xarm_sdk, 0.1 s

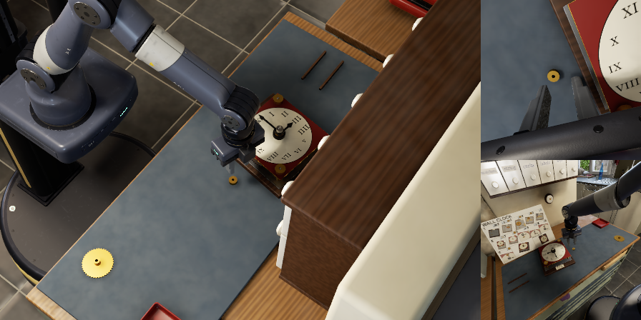R 537 84 84, 0 0 -100, 31 95 0, 30. Base. Camera 991 -561 1478, -28 41 -87, 81 59 1
arm.set_servo_cartesian([537.2, 83.5, 84.1, -180.0, 0.0, 161.9])
arm.set_gripper_position(231)
base.move(0.0, 0.0, 0.0)

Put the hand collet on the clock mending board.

arm.set_servo_cartesian([543.2, 115.7, 117.4, -179.9, 0.0, 164.4])
